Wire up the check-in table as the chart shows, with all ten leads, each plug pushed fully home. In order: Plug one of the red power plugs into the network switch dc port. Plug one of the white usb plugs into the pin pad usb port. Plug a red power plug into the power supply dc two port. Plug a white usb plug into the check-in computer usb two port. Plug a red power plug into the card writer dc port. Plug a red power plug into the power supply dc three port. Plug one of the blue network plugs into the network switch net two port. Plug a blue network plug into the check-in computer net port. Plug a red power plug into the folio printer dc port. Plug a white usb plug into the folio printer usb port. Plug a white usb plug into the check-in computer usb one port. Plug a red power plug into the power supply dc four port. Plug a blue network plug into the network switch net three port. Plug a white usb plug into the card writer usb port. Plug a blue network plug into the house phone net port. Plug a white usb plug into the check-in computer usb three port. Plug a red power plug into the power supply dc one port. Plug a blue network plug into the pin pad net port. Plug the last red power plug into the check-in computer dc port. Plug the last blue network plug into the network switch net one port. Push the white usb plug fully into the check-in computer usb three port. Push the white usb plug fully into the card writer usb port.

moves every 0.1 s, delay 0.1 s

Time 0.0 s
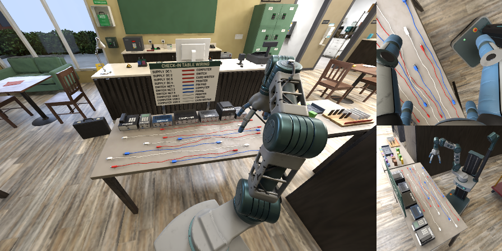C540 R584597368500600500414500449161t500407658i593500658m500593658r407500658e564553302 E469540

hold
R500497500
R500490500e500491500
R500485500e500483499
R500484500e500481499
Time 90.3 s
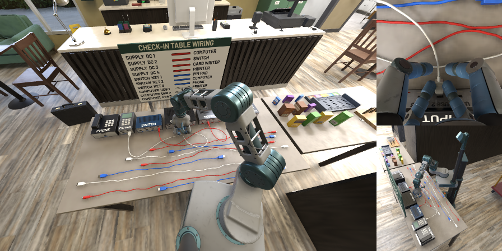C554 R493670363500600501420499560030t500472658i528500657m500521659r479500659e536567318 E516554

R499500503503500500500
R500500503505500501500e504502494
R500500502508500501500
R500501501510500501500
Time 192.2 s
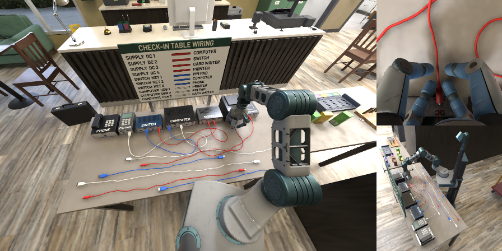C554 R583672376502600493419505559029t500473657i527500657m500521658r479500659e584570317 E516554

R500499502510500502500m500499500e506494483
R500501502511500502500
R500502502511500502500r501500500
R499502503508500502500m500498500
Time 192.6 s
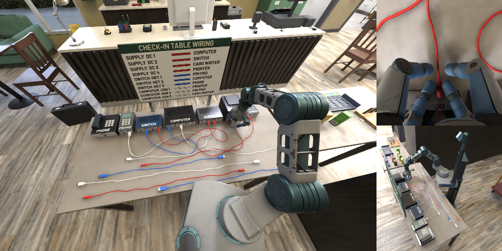C554 R582672377499600508419494559028t500473657i527500657m500520658r479500659e586568311 E516554

R499501505504500501500m500497500r502500500
R499501505
R499502505
R499502505
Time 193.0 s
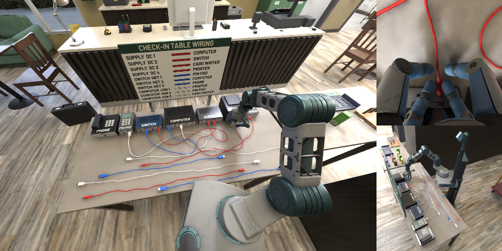C554 R582673379498599514419490558027t500473658i527500657m500519659r480500659e587568311 E516554

R499502504m500499500
R500501498
R501500493
R501500492
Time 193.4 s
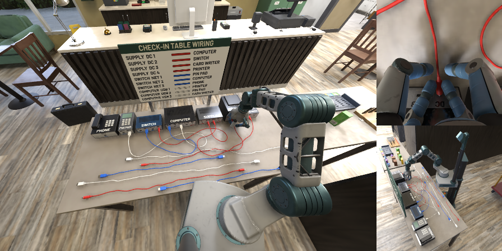C554 R582673378498599515419490558027t500473657i527500657m500519659r480500659e587567309 E516554

R501500495m500498499
Rm500497500r503500499
Rm500496500
Rm500497500r502500499
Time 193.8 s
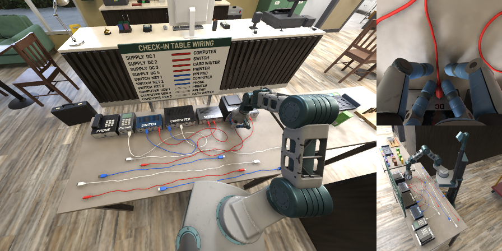C554 R582673377498599514419490558026t500473657i527500657m500518660r480500659e587567309 E516554

R500501499m500500499r501500500
R501501498t500499500i501500500m500502499r499500500
R501500496t500501500i499500500m500503499r498500500
R501499496498500500500t500502500i498500500
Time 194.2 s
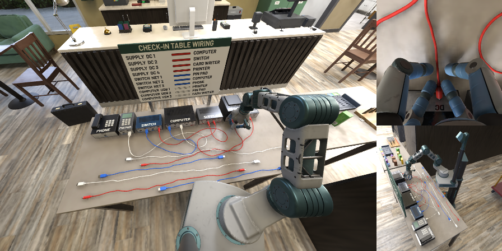C554 R582673376498599514419490558028t500473658i527500657m500519659r479500659e587566308 E516554

R500497498487500498500m500507500r494500499
R500496501477500496500r495500499
R499498502481500497500m500505499r497500499
Rm500502499r500500499
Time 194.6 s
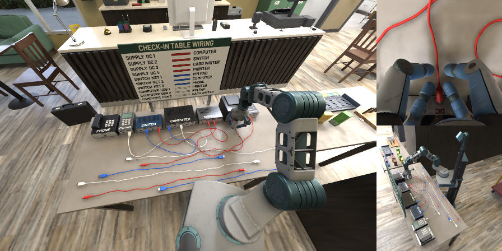C554 R583672374501600491419506558032t500475657i525500657m500525658r474500658e585570317 E516554

Rm500500499
hold
R499500501
hold
